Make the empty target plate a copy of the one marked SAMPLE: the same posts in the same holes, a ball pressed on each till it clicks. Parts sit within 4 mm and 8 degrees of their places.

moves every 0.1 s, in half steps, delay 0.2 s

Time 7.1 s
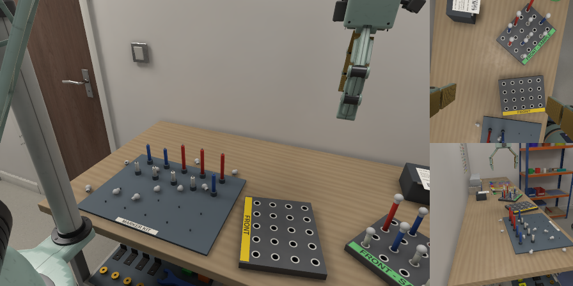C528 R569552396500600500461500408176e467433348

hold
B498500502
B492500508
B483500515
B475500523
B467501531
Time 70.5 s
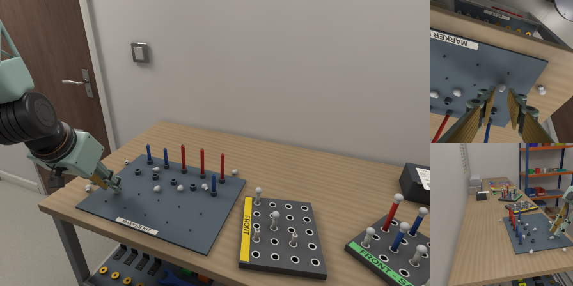C528 R419619410514584553403500525028e371436367

R504518511
R505522513500502500500
R503520513
R502518511
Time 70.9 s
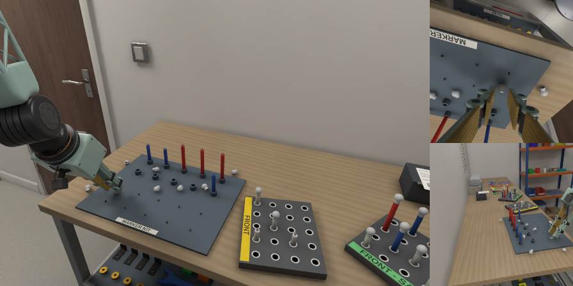C528 R420622412514584553403500525028e375438368

R503514507
R501506504
R501502504500500500472
hold
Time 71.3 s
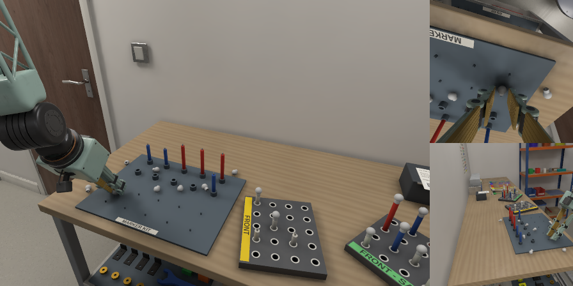C528 R421625414514584552403500526028e378440369

hold
hold
hold
hold
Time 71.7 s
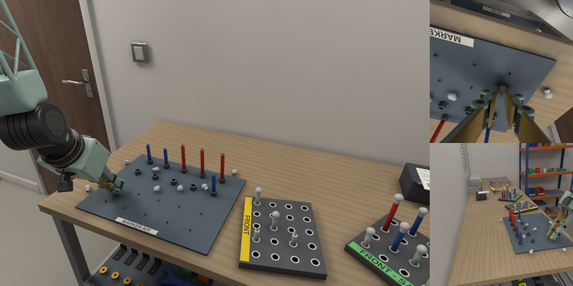C528 R421625414514584552403500526017e378440369

R500498498
R505478497
R511458496496498499500
R527456489487496501500
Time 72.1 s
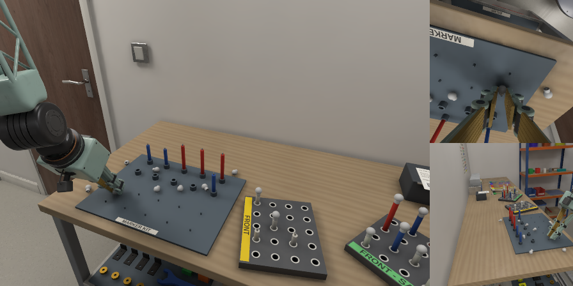C528 R421624414514584553403500526016e377439369

R545468483481496502500
R551478480477494503500
R551484480475494501500
R555488481476496499500
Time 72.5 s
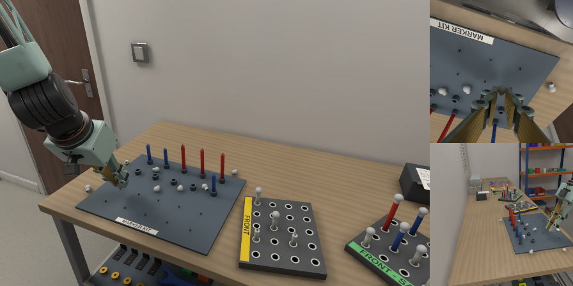C528 R429616411510590543402501522016e368434372

R558488478476498499500
R562490476476496499500
R567490473476496499500
R571492472473496500500
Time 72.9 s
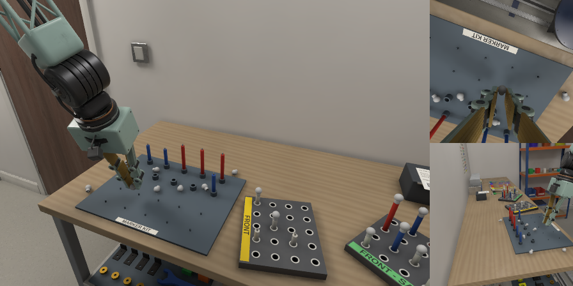C528 R441613406508596527402504518016e368434376

R571494472471494500500
R571496474467494499500
R574494469463492500500
R580494468459492499500
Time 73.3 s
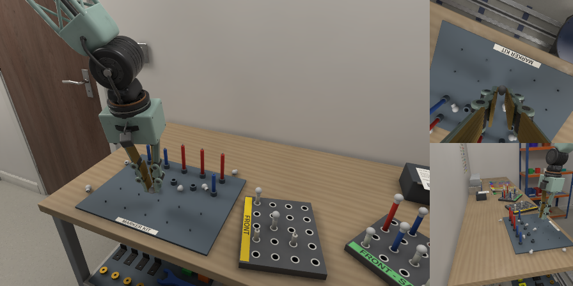C528 R455611400506599512401504513016e373437379

R594494461451490500500
R610490456445488499500
R621490452441488500500
R623490453441488498500
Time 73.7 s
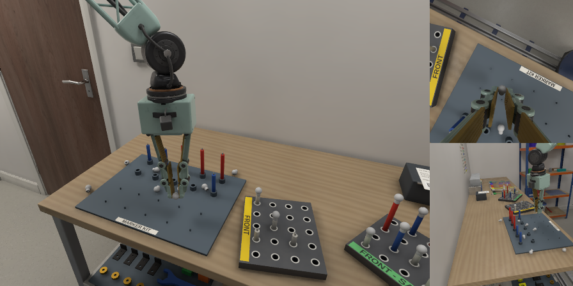C528 R477609391503598479400504503016e388448389

R623492453444488496500
R619494452447486497500
R612504456452488496500
R598512462458490495500
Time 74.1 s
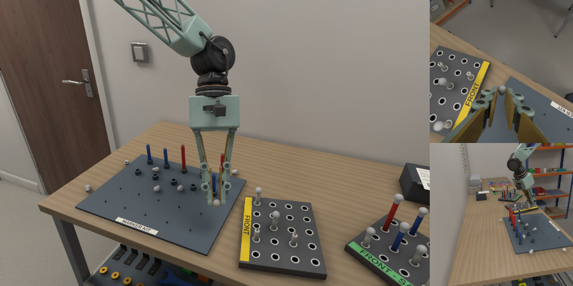C528 R503606380504584446400501494016e407467400

R571522472470490496500
R545530483482492496500
R521528490
R507522497
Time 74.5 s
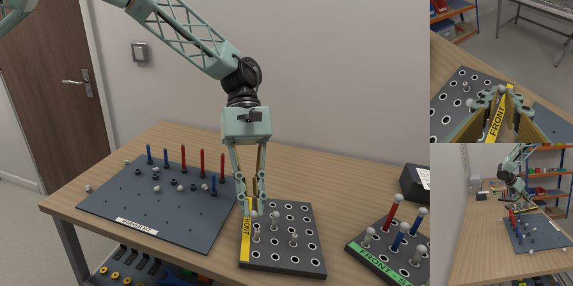C528 R520610374507571430401499490016e420484405

R500514500
hold
hold
R498500500
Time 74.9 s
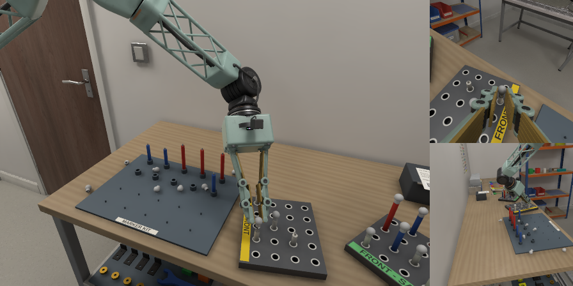C528 R521613374509570429401500488016e421486406

hold
R500504500
R500508498
R500510498
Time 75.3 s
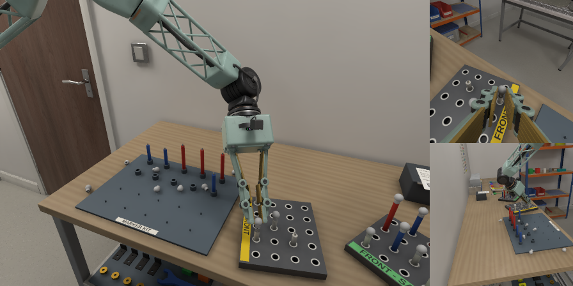C528 R521613373509570429401500488016e421485406

R500510500
R500510500
R500510500
R500510500
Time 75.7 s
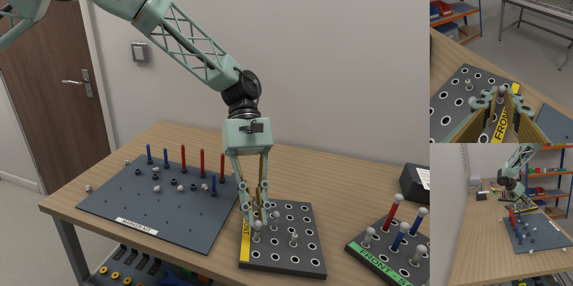C528 R521616373508570429401500488016e422487406

R500512500
R500514500
hold
hold
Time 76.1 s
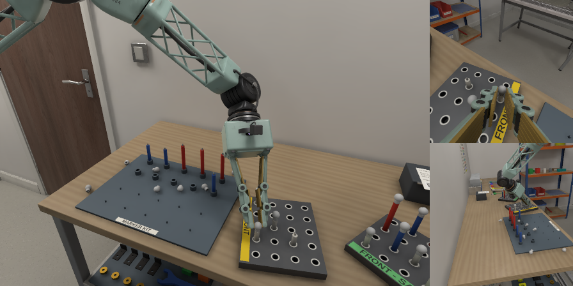C528 R521617373509570429401500488016e423488407

R500502500500500500500
hold
hold
hold
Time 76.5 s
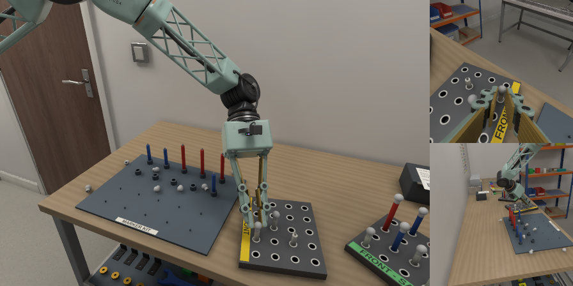C528 R521617374509569428401500488016e423488407

R500500500500500500500
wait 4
R500500500500500500511
hold
hold
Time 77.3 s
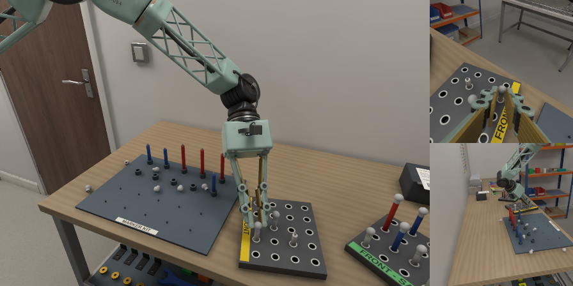C528 R521617374509569428401501488016e423488407

hold
R499492504504500501500
R494476511506500501500
R482466519514502501500
